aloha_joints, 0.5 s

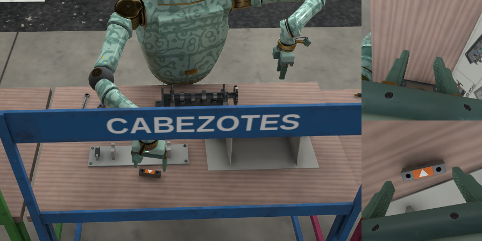R joints 74 37 -67 66 -145 111 16, 584 -313 57, -1 1 -100, -47 -88 0, 95. L joints 119 67 -109 124 -114 104 -83, 390 293 187, -1 -1 -100, 96 -28 0, 41. Torso joints 333. Base. Camera 1639 -571 1359, -67 24 -70, 32 95 1
[2.075, 1.161, -1.900, 2.170, -1.998, 1.819, -1.451, 0.37, 1.299, 0.652, -1.162, 1.148, -2.537, 1.941, 0.284, 0.86, 0.333, 0.000, 0.000, 0.000]

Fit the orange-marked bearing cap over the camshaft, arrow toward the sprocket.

[2.075, 1.161, -1.900, 2.170, -1.998, 1.819, -1.451, 0.37, 1.239, 0.635, -1.150, 1.110, -2.534, 1.863, 0.297, 0.86, 0.333, 0.000, 0.000, 0.000]
